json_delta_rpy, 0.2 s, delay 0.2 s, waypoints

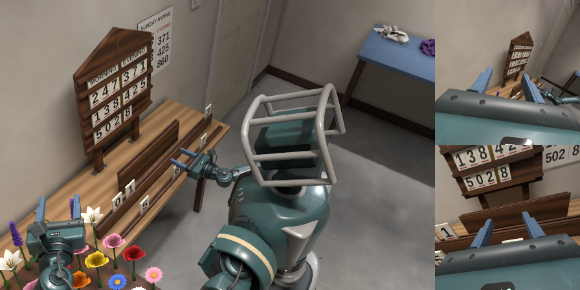R 490 -252 129, 100 2 -1, 2 -100 0, 62. L 461 334 479, 67 -74 -3, -74 -67 0, 62. Base. Camera -33 686 1212, 27 -68 -68, -87 -47 13

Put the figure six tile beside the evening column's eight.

{"right": {"position": {"x": -36.6, "y": 0.7, "z": -69.9}, "rotation": {"roll": -0.2, "pitch": -0.3, "yaw": -1.8}}, "left": {"position": {"x": 0.1, "y": 0.0, "z": -0.1}}, "base": {"forward": 0.1, "left": -0.1, "turn_left": 0.0}}
